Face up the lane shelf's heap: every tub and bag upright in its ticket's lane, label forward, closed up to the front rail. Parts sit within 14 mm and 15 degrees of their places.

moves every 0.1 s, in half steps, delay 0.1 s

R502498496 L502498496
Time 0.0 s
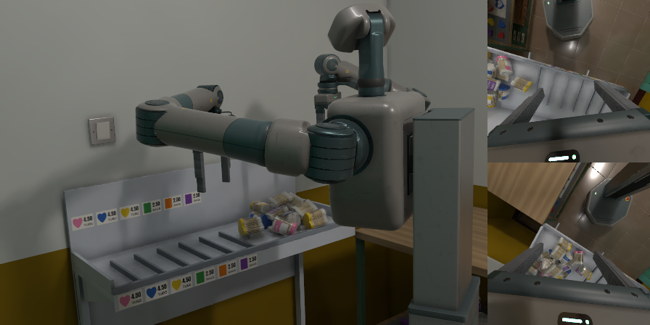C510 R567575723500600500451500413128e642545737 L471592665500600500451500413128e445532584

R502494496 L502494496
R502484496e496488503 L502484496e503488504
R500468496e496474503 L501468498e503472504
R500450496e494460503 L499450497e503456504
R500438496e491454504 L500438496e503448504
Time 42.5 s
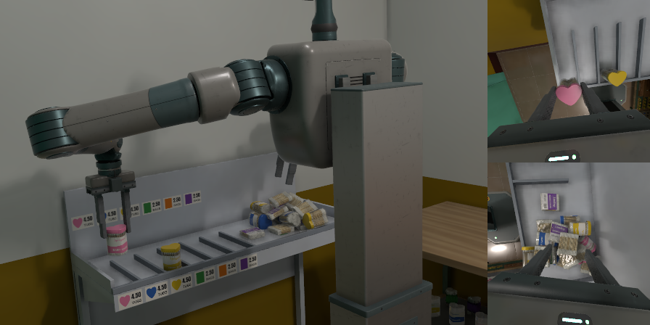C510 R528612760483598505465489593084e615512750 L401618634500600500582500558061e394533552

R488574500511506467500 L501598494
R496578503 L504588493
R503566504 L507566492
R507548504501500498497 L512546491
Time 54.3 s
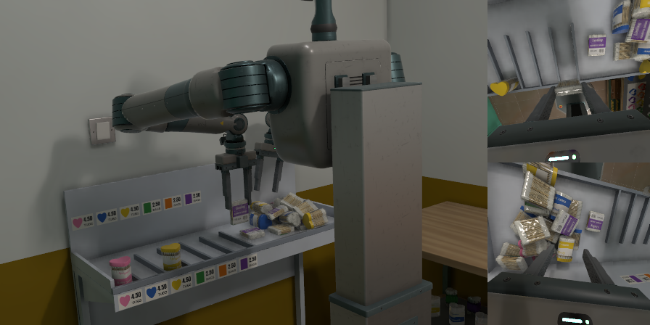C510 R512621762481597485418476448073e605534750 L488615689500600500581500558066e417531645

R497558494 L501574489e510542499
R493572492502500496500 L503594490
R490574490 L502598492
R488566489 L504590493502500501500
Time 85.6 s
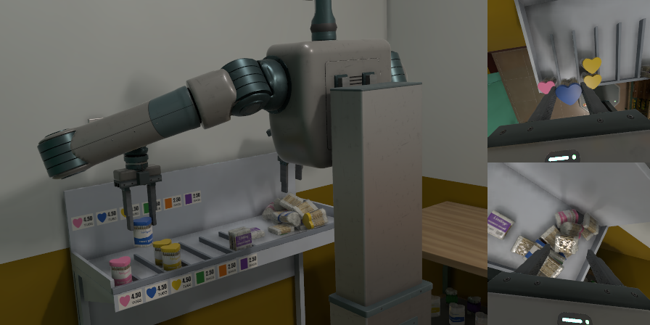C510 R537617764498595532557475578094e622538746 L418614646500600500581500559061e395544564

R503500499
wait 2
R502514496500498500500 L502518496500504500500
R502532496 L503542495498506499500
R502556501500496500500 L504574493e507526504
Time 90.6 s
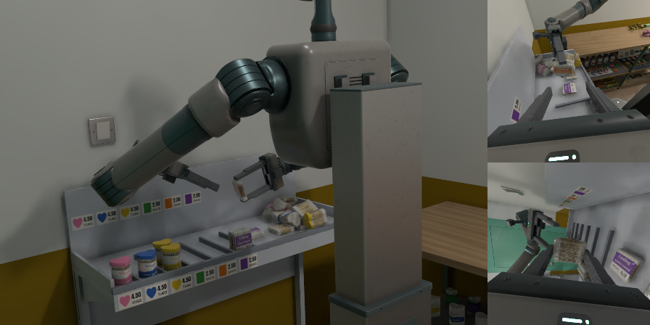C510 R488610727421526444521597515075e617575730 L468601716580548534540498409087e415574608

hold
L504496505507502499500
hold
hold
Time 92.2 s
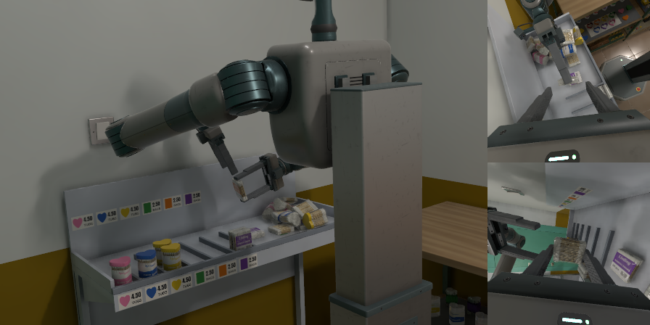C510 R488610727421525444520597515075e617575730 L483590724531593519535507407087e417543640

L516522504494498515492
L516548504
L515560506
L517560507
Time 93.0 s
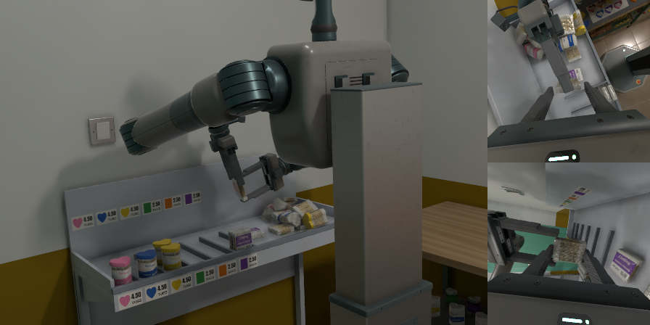C510 R488610727421526444521597515075e618575730 L487604727525596516535507407079e423547645

L501510498501500498485
hold
hold
L502498496
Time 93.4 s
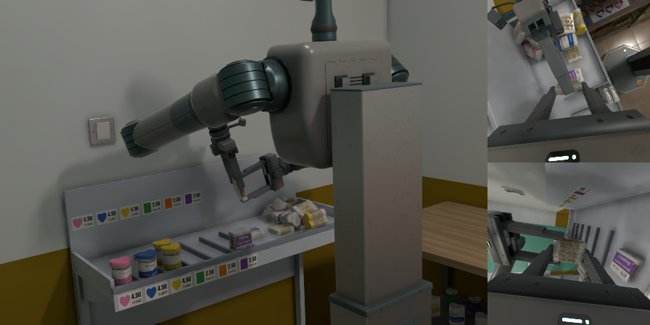C510 R488610727421526444521597515075e617574730 L487605727525595516535507407066e424548645

R499496497500500500516
hold
hold
R500498496 L499498497
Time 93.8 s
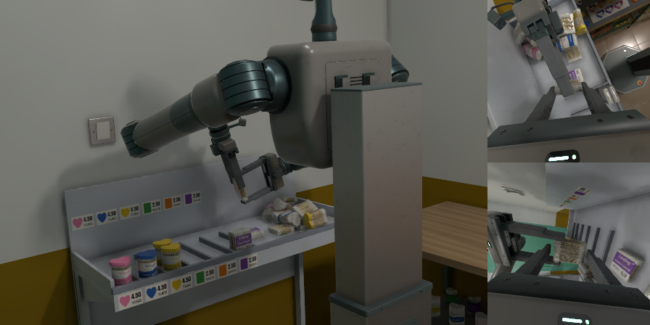C510 R488610727421526444521597515091e617574731 L488606727525595516535507407066e424549645

R504498497
R517494507
R534488521501500498500
R554484534503500495500
R567486541507500488500 L500498496499498502500
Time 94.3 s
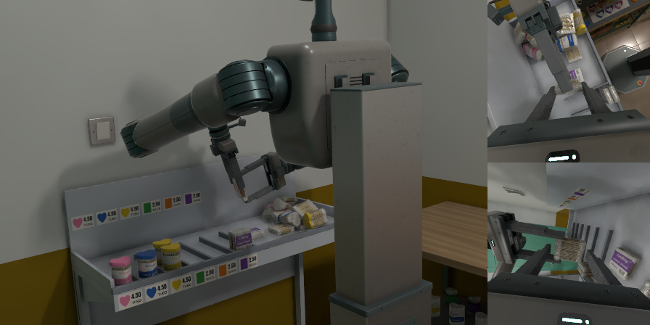C510 R492609730421526444522596515091e620573731 L488606727525595516535507407066e424549645

R555504528517500473500 L496500486497490501500
R537526511526500457497 L492502473493476501500
R515546490536502442500 L483506452487456500500
R501556478541502433497 L478508436482440499500
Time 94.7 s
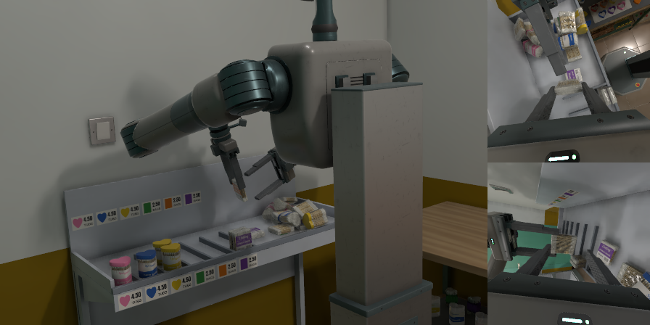C510 R499612733429547448539588526088e625562736 L487606724523596516545504411066e423549644

R495560475545504429497 L472510426478428499500
R495560475546504427500 L473512419477422501500
R496560477548506428500 L474514418477418501500
R500558479548506428500e361448538 L474514418478416502500
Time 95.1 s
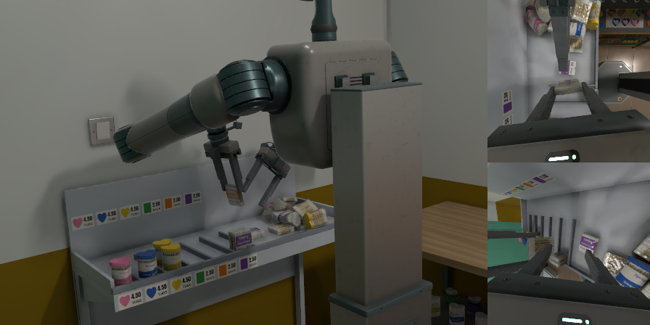C510 R499622729454582466569558543085e613550744 L483608712518598512577494436066e419552638

R502556480548506428500 L474512418478416502500
R501550482549506431500 L474512418480416503500
R501540485543506442500 L472512417482416504500
R500528488534506455500 L474512418483416507500
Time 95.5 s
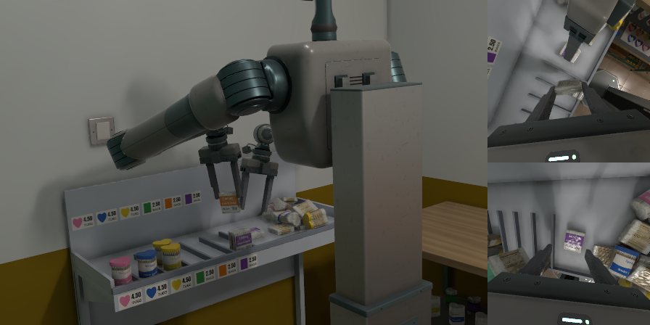C510 R499631726487599490585516551085e589545747 L479611700511599508597491479066e416555631

R502516492522504471500 L474512418485416508500
L476512419485416508500
L475512420486418508500
L478512424489420508500e480504462
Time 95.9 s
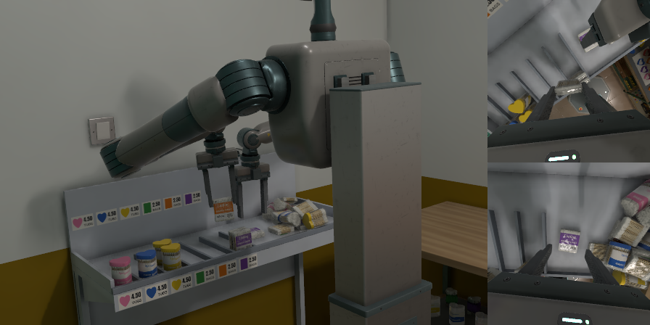C510 R499633726500600500587500550085e579545746 L474613687505600504596494526066e413559624

L479510434491432509500e480494471
L484508446492446507500e485492481
L490504465495466504500
hold
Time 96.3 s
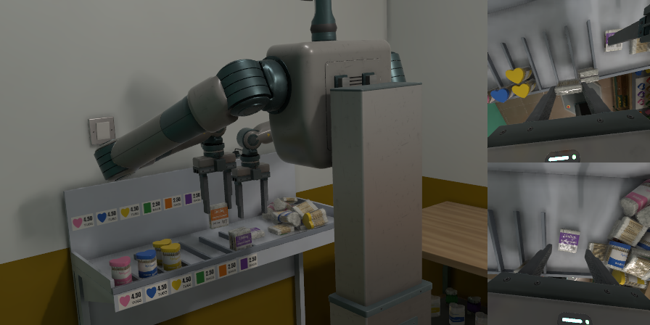C510 R499633726500600500587500550085e579545746 L471614678500600500583500556066e411559619

hold
R501498498
hold
hold
R501514498 L503518495502500501500
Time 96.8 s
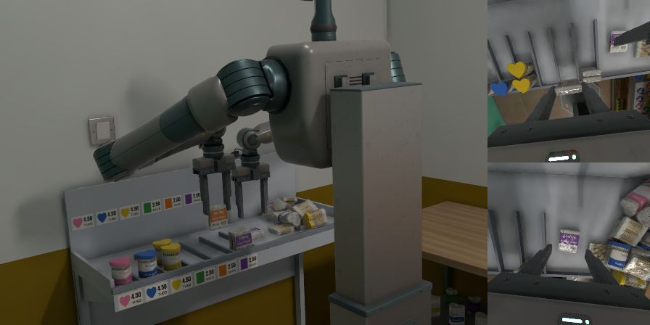C510 R499633726500600500587500550085e579545746 L471615677500600500581500558066e410559619

R501532498 L505540491504500502500
R502558496 L506572489504500505500
R501574498503502499500 L505592491
R501576498 L505598491
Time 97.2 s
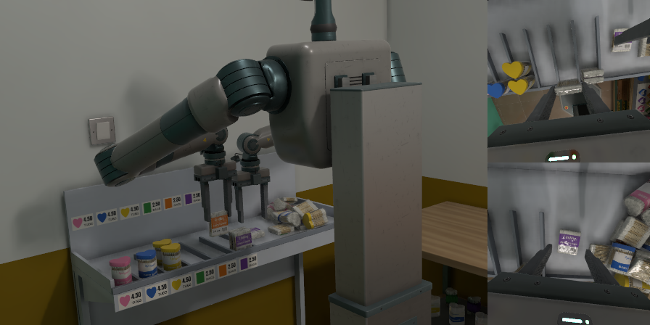C510 R499640726500600500587500550085e578549745 L472624676498600502581500558066e412564616

R501570498 L504590493
R501552498e491524488 L505568491
R501536498499500502497 L507550490
R501520498 L507530490
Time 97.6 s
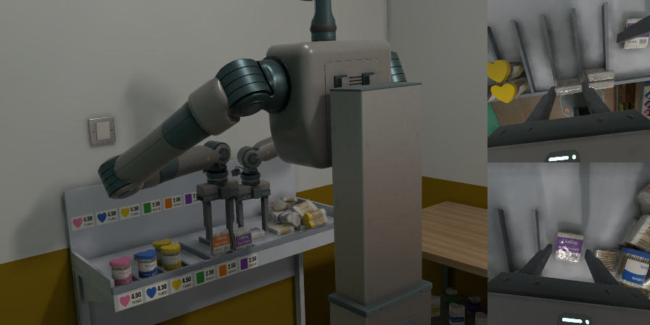C510 R499650726500600501587499549082e577554743 L472637675498600502581501558066e414570613

R501510498500500500497 L507518490
R501502498
R501498498502500501497 L503502495500500500506
R501498498
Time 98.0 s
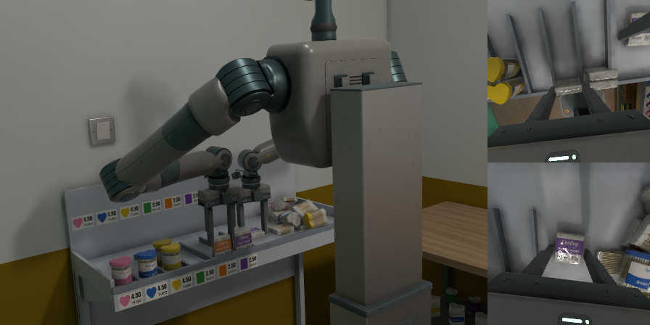C510 R499652726500600501587499549076e577554742 L473639674498600502581500558072e415571612

R501498498500500500497
R501498498500500500500
R501498498500500500497
hold
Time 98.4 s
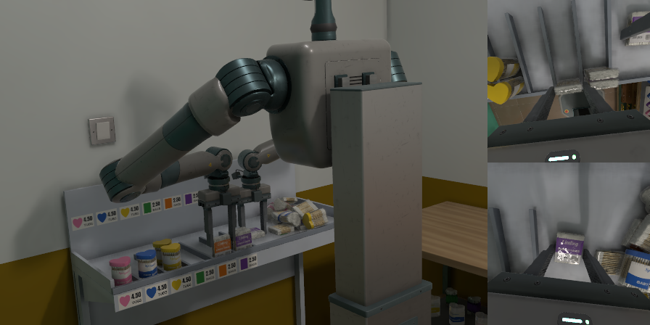C510 R498652726500600501587500549070e577555742 L473639674498600502581501558072e415572612

R501498498500500500497
hold
R503498499500500500497
hold
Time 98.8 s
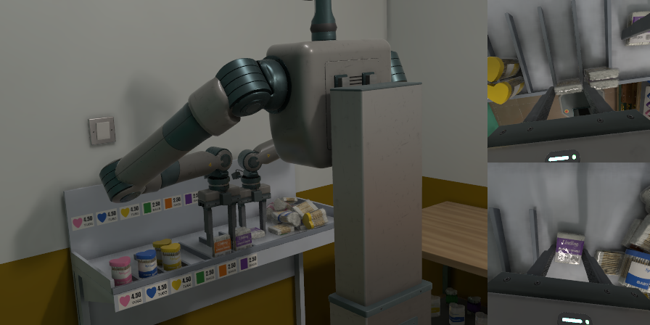C510 R498652726500600501587500549066e577555742 L473639674498600502581501558072e415572612

R501496498500500500497 L501496498
R501494498 L501488498
R501488498 L501474498
R501478498 L501452498501498498500
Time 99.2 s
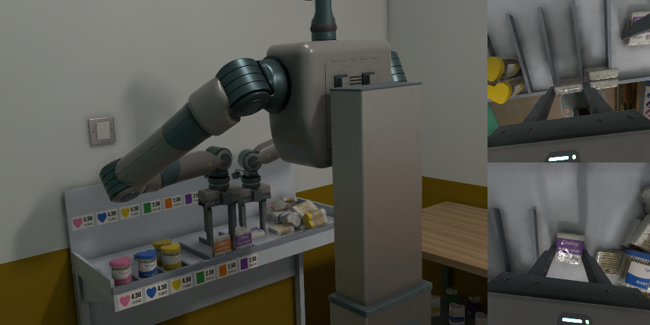C510 R499651726500600501587500549066e577554742 L473638674498600502581501558072e415571612

R501464498 L501432503502496496500
R501446498501496503500 L502418517503486490500
R498432499500490504500 L502412533502476483500
R496428500500476513500 L503420556503460470500e486474508
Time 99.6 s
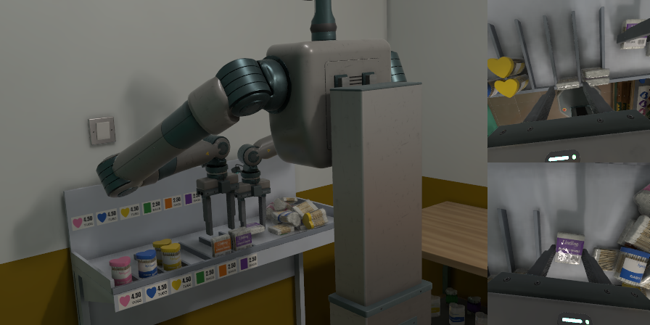C510 R498644726499600501586500551066e578551744 L473626676502600503578496563072e413567614

R490430501499460522500 L504428577502446458500
R486438501500444530500 L502438592500436450500
R483442502501434537500e567468516 L503440599497432446500
R483448502504430539500e568472512 L505440600494432444500
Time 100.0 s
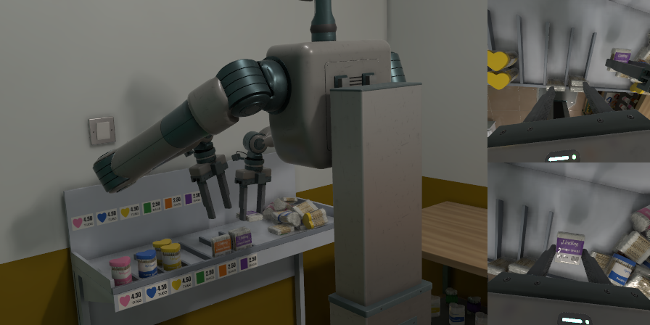C510 R496634726485599499569511571066e586545747 L473616690525597508551480584072e411565614

R483448502508428543500e572474510 L505440600489434444515
R483448502513428543500 L503438599484436441500
R481446501516430545500 L502438601480438441500
R481446501519432545500 L500438600478440440500
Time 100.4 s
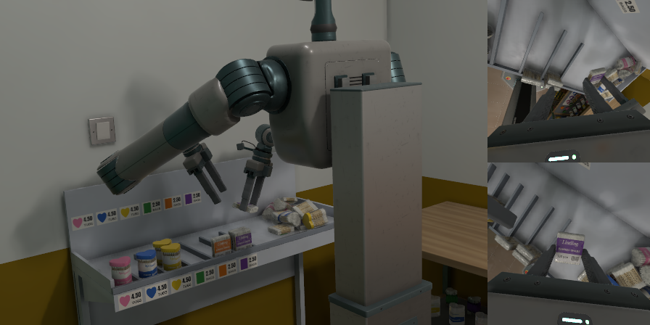C510 R493626727464593494532519593066e598541748 L474606706550585514511478597072e414567617

R481444501523434546500 L500440596474444443500
R483446502527436547500 L499448581478454449500
R484446500530440546500e556484497 L500456564481466460500
R488454500528448540500 L500472538488478475500
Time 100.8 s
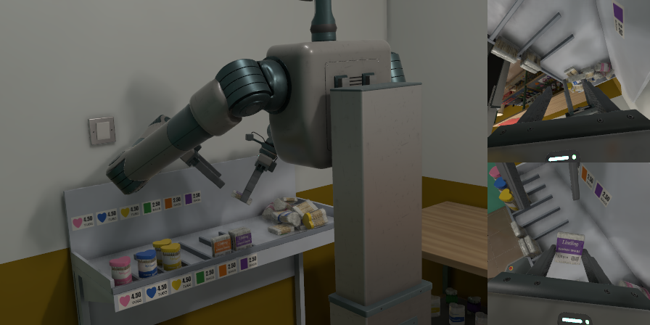C510 R490618727445583489493509599066e609539748 L473598720569570520479493598087e418568624

R489462499521460532500
R494476499514474521500
hold
hold
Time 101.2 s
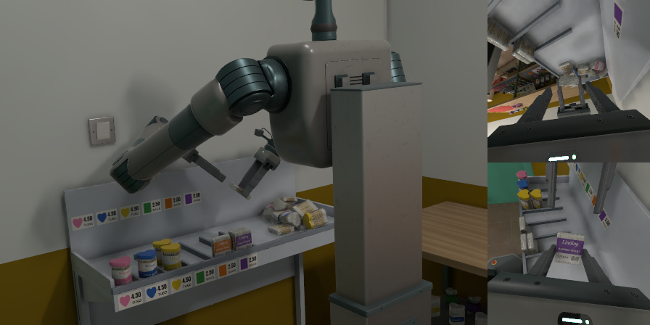C510 R489613728435575485474497597066e614538748 L473596723571567521474497597087e419568625

hold
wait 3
R498498495
L500498496
hold
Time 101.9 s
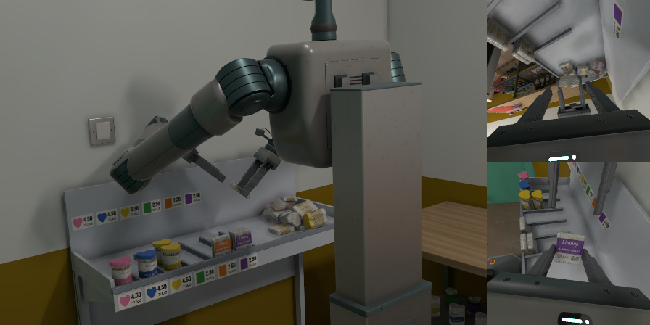C510 R489613728435575485474496597066e614538748 L473596723571567522474497597087e419568625

hold
R500496496
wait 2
L513510500
L527522505499500502491
L541534509
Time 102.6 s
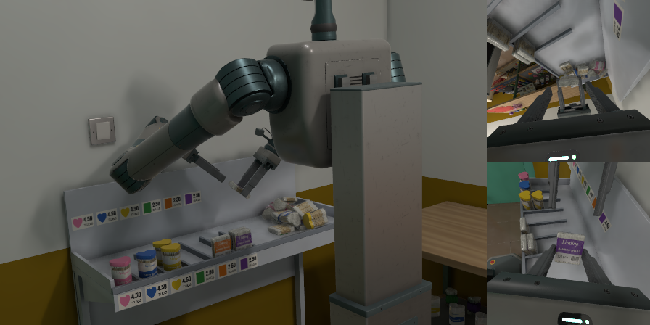C510 R489613727435575485474496597066e614538748 L474597723571567522474496597084e420569625

L547540510498500504500
L545540509
L541538509
L535530507
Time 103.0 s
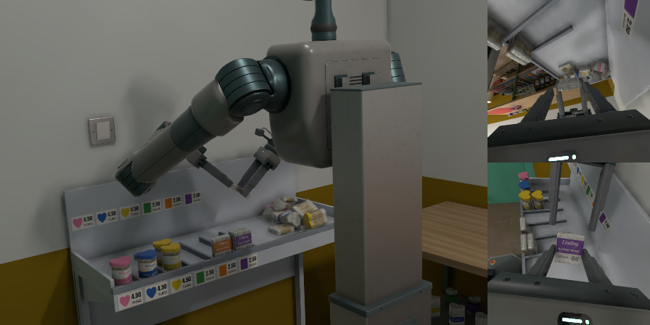C510 R489613728435575485474496597066e614538748 L481603725570568521474497597078e424572627

L528526506
hold
L509506500500500500486
hold
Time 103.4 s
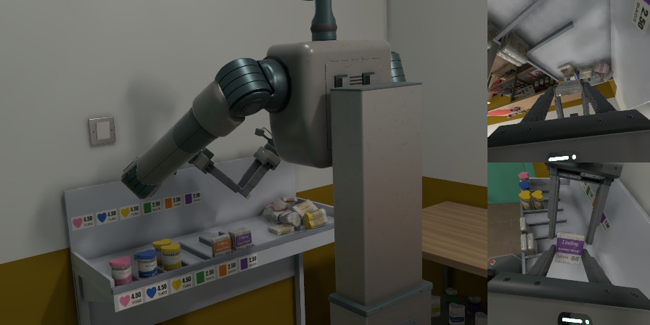C510 R489613728435575485474496597066e614538748 L485607726570568521474497597078e426573628

hold
hold
R500498496500500500516
hold
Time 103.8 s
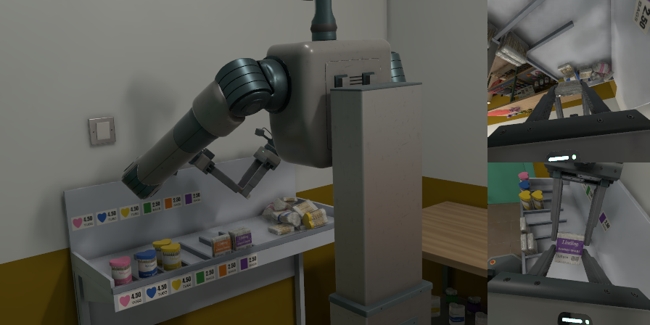C510 R489613728435575485474497597066e614538748 L485607726570568521474497597066e426573629

hold
hold
R502496496
R513484500
R529466505
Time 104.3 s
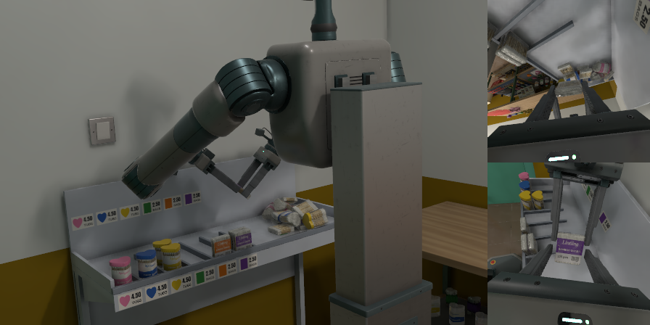C510 R489612727435575485474497596082e614537748 L485608726570568521474497597066e426573629

R550448516498504499500
R571440529495508497500 L500498496502500501500
R581460551485518494500e577456487 L500502488507506508500
R586486572477528492515 L498504478510516519500
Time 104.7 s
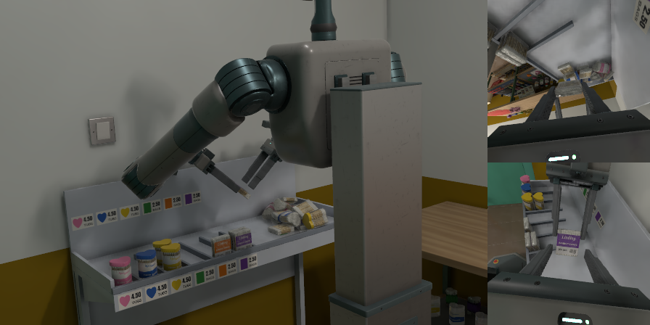C510 R499604732435575486478499597082e625531746 L485608726570569521475496597066e426573628

R585518591469538490500 L497510464517530532500
R581534606464542487500 L494512453522542544500
R583544611462546486500 L492514443526552553500
R582546613463548484500 L490514438526560557500
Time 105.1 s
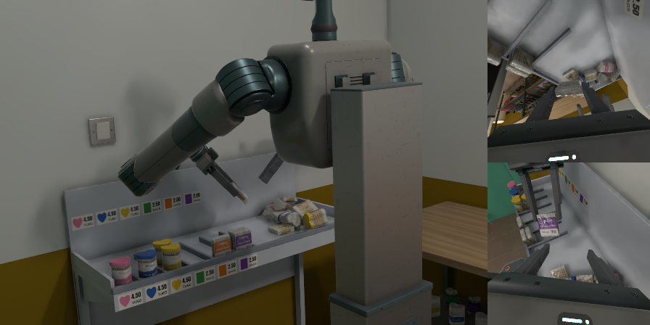C510 R512609748437576485500519598097e634530743 L485610720558580516496483598066e423570628

R583548611463548484500 L491514436521564557500
R580548612465548485500 L490514435517566557500
R581548610465548485500e502514496 L489512437511568556500
R579546606466548486500e493514501 L489512437507570554500
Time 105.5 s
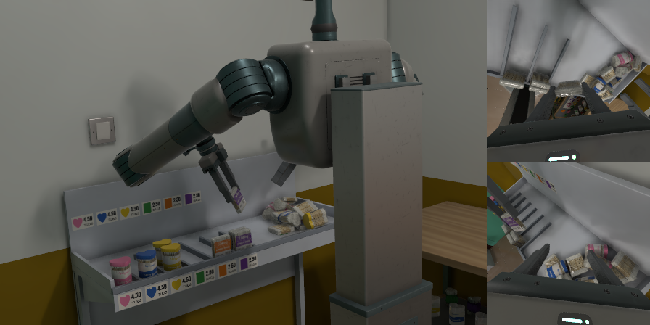C510 R525617766440579485527537589097e638533741 L483612710534594509537477590066e420563630

R568538594473542487500e486512504 L488510439502570551500
R554530573478532490500e484512505 L488510439498568549500
R533518543488520493500 L490506447496560541500
L492502457496548532500
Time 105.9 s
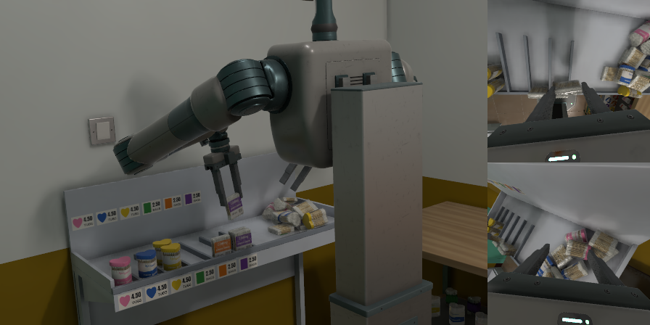C510 R535622780441580486546547575097e637534742 L482614701509600502572492569066e420557636

L495500472497530519500
hold
hold
hold
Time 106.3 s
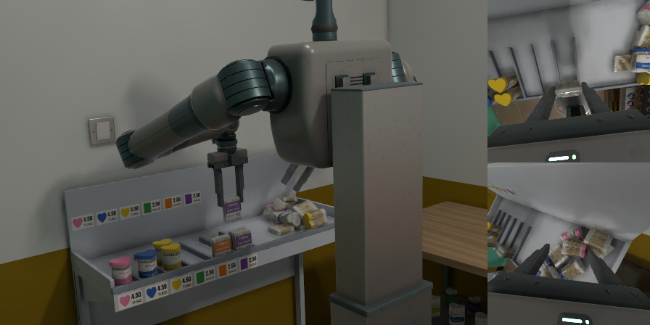C510 R535623781442580486548547574097e637534742 L481615698500600500581500558066e421555638

hold
R499516497500502500500 L499520497498500499500
R500538496 L497542496496500498500
R492564493501504498500 L496574495
R480580491 L497594496
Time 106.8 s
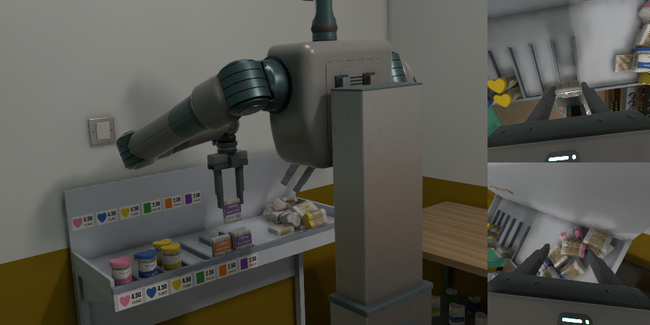C510 R535626781442580486548547574097e635536742 L481618698501600498581500558066e422557638

R467580489 L500598496498500499500
R460572490 L502590492
R465554490 L503568490
R473536490500500500497 L504550489
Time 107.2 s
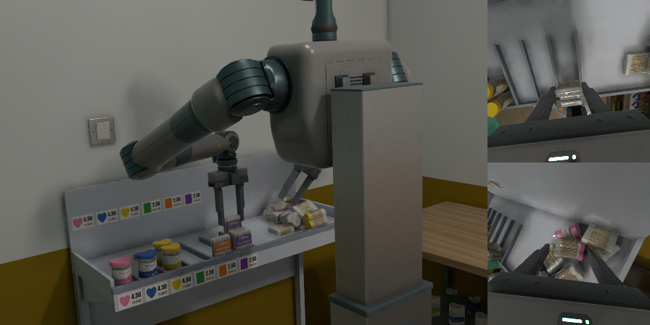C510 R530639780442581487549547573097e628544742 L481634698502600497581501558066e424565635

R486520492500502500497 L506530489
R496518491498500499497 L506518489
R499518493
R499516493496500500497 L501504498500500500506
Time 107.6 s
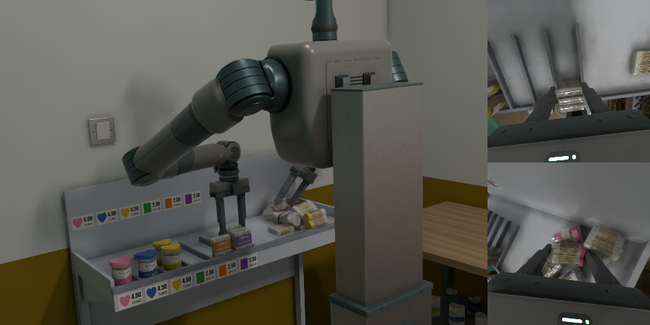C510 R528641780442581489550546574088e627544743 L482639696501600497581500558066e425567634

hold
R499514493496500500497
hold
R500508496496498500497
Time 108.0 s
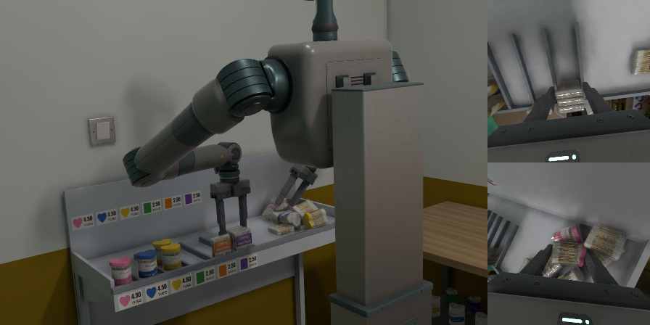C510 R528642780442581489550546574081e627545743 L482640696501600497581501558072e425567634

hold
R498506495497500501497
R498506495
R498504495498500499497 L499496497
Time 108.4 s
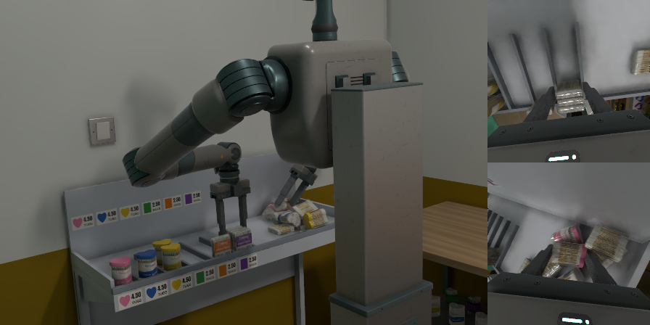C510 R528642779442580489549546574079e626545742 L482639696501600497581500558072e425567634

R500502496 L499488497
R503496495 L499476497
R506482497498498499497 L498454499
R509464496 L500432500504502497500
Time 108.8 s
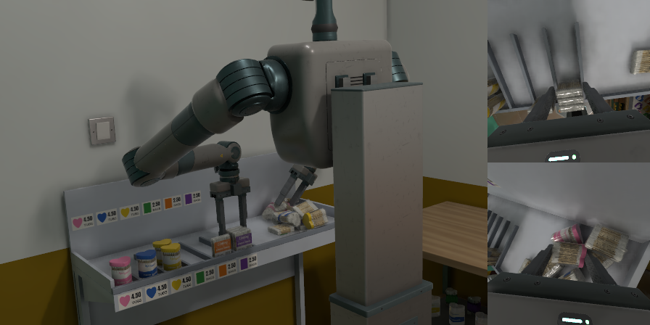C510 R528642779442581488550546573078e627545743 L482638696501600497581501558072e425566634

R509442496504494502500 L497420505507512492500
R505428487508486502500 L495418509510526485500
R492432473519470503497 L492430519518542476500
R476444460528452504500 L490444527523556469500
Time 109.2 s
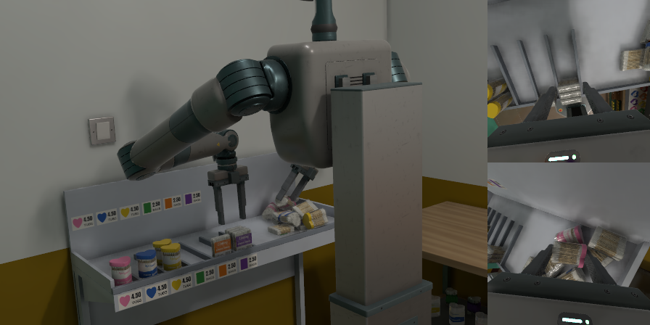C510 R529634779442581487546545576078e631540743 L482626698506600501585494552072e420560633

R461460447536436506500 L486454534531564464500
R453468440540428506500e473490512 L485458535536568463500
R448472436542424507500 L484460537542568464500
R449474434544422508500 L485460535546568466500
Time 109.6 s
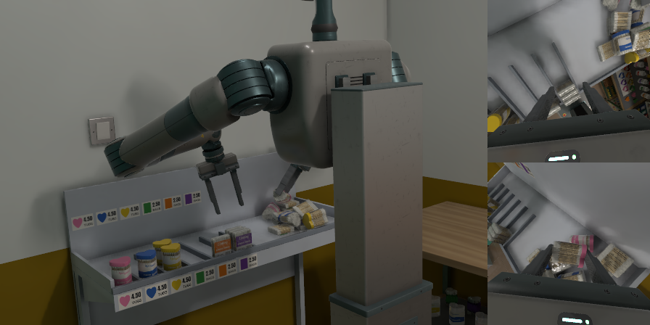C510 R523628771445582484516529594078e629537744 L480618703527596511594472517072e413558624

R449474434543420510500 L485458535551566469500
R451474435543420510500 L485458535555564471500
R448474436540420510500 L485458535558562472500
R448474436540420510500 L484456534562558474510
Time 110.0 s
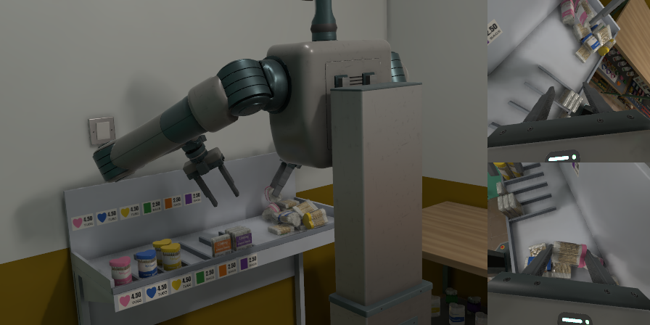C510 R515624761449584480472505596078e624537745 L478612709549584522586457473072e410560616

R447474435539418512500e452498513 L484456534565556476500
R448474433538418514500e449496513 L484454534569552478500
R449474434537418516500 L482456533572548480500
R449474434535418515500 L483456532571542482500
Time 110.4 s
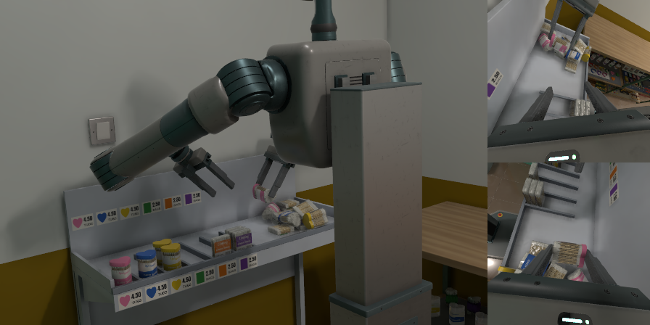C510 R507620751453585476433483573078e617536747 L475605715567567531566463435082e411566611

R451474435535418515500 L486462526563534484500
R448474436534418516500 L489468521552526487500
R451476435533418518500 L493480512533518493500
R451476435532418520500
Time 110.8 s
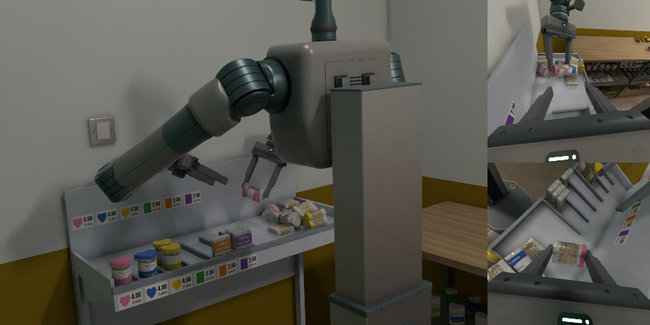C510 R499616741457586472411466531078e609536749 L472599720579549536549484414082e414572610

R451474435532418520500e437496507
R452474438531422519500e437492507
R459478446525432516500
R467482457520446513500
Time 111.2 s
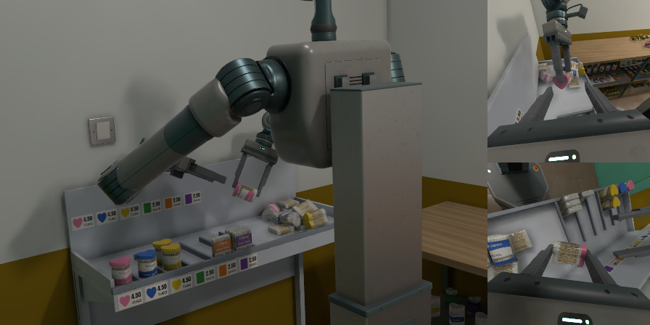C510 R491613731461587469412455483078e600535750 L472598720580547536547488412082e414572610

R480490473512466507500
hold
hold
hold
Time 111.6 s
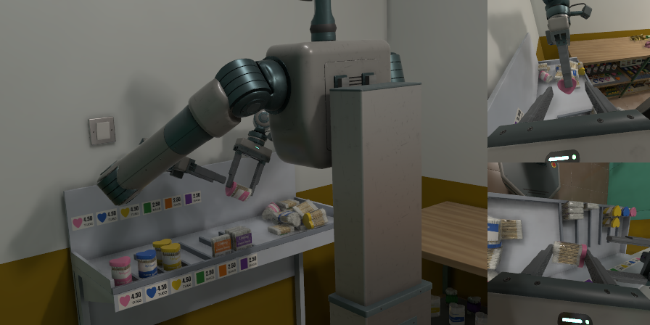C510 R488611727464588468419453464078e596535750 L472598720580547537547488412082e414572610

hold
hold
L511512504498498495500
L523524512496498491491
